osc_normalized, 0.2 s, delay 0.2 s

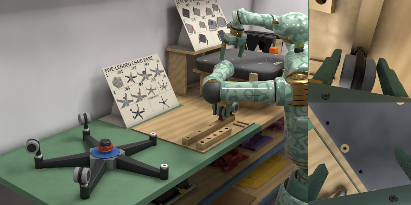R 477 -330 274, 18 -14 -97, -64 -77 0, 110. L 453 -21 66, 0 0 -100, 94 -33 0, 58. Base. Camera 103 1836 758, 33 -89 -32, -94 -34 0

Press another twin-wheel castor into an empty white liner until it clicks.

[0.000, 0.000, 0.000, 0.000, 0.000, 0.000, -1.00, 0.003, -0.001, 0.002, 0.001, 0.001, -0.014, 0.67, 0.000, 0.000, 0.000]
